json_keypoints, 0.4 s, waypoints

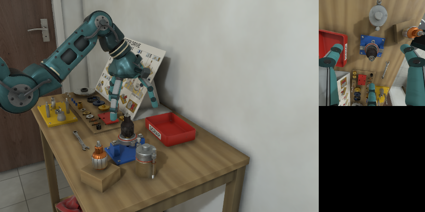R 566 29 166, 0 0 -100, -91 42 0, 148, tips 0 -85 153, 72 42 153, -72 42 153. Base. Camera 187 -659 494, 54 75 -39, 81 -58 2
{"arm": {"points": [566.7, 29.4, 285.8, 642.6, -5.8, 165.7, 490.1, 64.2, 165.9], "thumb": [0.0, -85.0, 152.6], "index": [72.4, 41.8, 152.5], "middle": [-72.4, 41.8, 152.6]}, "base": [0.0, 0.0, 0.000]}

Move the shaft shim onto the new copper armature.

{"arm": {"points": [565.3, 30.4, 263.9, 631.6, -0.6, 143.9, 498.6, 60.7, 144.0], "thumb": [0.0, -70.2, 152.8], "index": [61.0, 35.0, 152.7], "middle": [-61.5, 35.5, 152.8]}}
